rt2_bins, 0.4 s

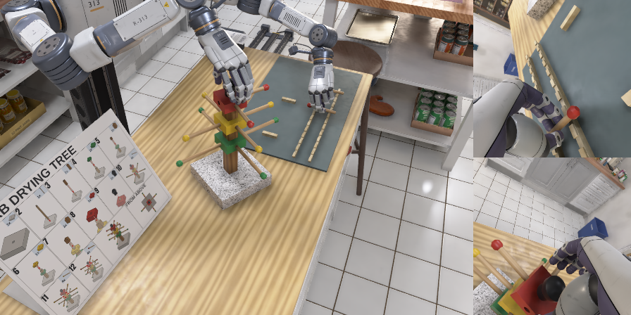R 674 -40 315, 0 0 -100, 100 -1 0, 73, tips 15 2 124, 21 91 125, 4 91 126, -13 92 122, -28 92 108. L 689 366 36, 31 11 -94, -35 94 -1, 4, tips 15 -37 124, 24 -56 125, 6 -56 125, -10 -40 61, -21 -40 55. Base. Camera 1229 -622 882, -48 52 -70, 73 68 1

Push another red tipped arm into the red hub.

0 127 128 127 129 129 213 60 128 128 128 128 128 128 128 128 128 128 128 128 128 128 128 121 106 158 124 127 118 255 128 128 128 128 128 128 128 128 128 128 127 125 127 128 126 128 128 128
